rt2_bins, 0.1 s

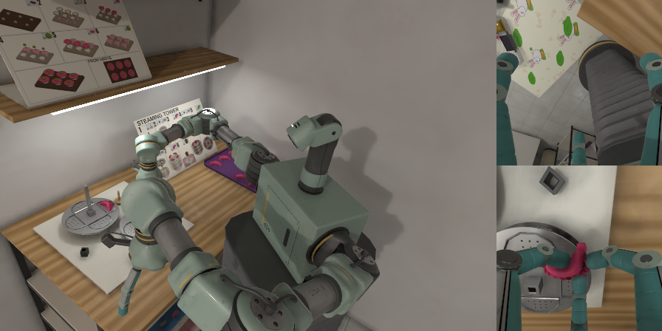R 359 -491 894, 0 -2 -100, -100 2 0, 18, tips 0 -20 132, 14 8 133, -14 8 132. L 450 49 1105, 0 0 -100, 0 -100 0, 142, tips 0 82 147, 71 -41 147, -71 -41 147. Base. Camera 522 495 1721, -43 -72 -55, -89 43 13

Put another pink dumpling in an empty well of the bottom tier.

0 149 137 129 130 129 108 224 128 128 128 128 128 128 128 128 128 128 128 128 128 128 128 0 128 128 128 128 128 128 128 128 128 128 128 128
